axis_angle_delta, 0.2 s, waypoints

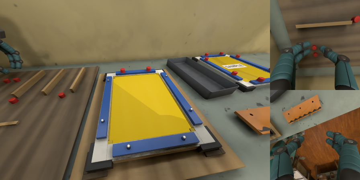R 334 -428 203, 0 0 -100, 1 -100 0, 60, tips 0 -39 145, 12 38 146, -12 38 146. L 412 571 76, 1 0 -100, -97 -22 -1, 24, tips 0 21 145, 12 -20 146, -12 -20 146. Base. Head 12 41. Camera 190 17 245, 74 15 -66, 20 -98 0

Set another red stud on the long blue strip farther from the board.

right position: 0.0 0.0 0.0; gripper: 6.0; thumb: 0.0 0.0 0.0; index: 0.0 0.0 0.0; middle: 0.0 0.0 0.0
left position: -0.6 2.2 -1.6; rotation: 0.17 0.01 0.99 2.5; gripper: 2.4; thumb: 0.0 0.0 0.0; index: 0.0 0.0 0.0; middle: 0.0 0.0 0.0
head: 0.0 -0.1
